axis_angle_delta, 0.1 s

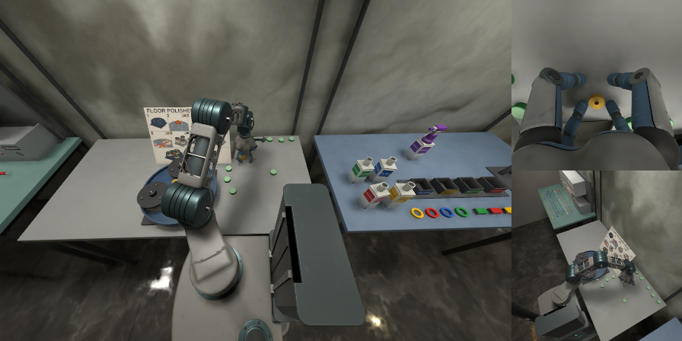R -4 -580 18, 0 0 -100, 75 67 0, 57, tips 0 -38 157, 37 0 157, 0 38 158, -38 0 157. Base. Head -90 52. Camera -60 88 744, 0 -62 -79, -100 0 0

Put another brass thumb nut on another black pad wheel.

position: 1.3 0.1 0.0; gripper: 4.8; thumb: 0.0 0.4 0.0; index: -0.5 0.0 0.0; middle: 0.0 -0.5 0.0; ring: 0.5 0.0 0.0
base: 0.0 0.0 0.0
head: 0.1 0.0
